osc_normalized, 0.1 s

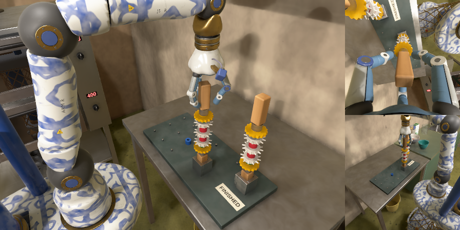R 444 -57 318, 0 1 -100, -68 73 0, 46, tips 0 -31 147, 27 15 146, -27 16 147. Base. Camera 94 -488 661, 40 71 -58, 85 -52 -5

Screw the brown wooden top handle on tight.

[0.000, 0.000, 0.000, 0.000, 0.000, 0.000, 0.40, 0.000, 0.014, 0.000, -0.012, -0.004, 0.000, 0.015, -0.009, 0.000, 0.000, 0.000, 0.000]
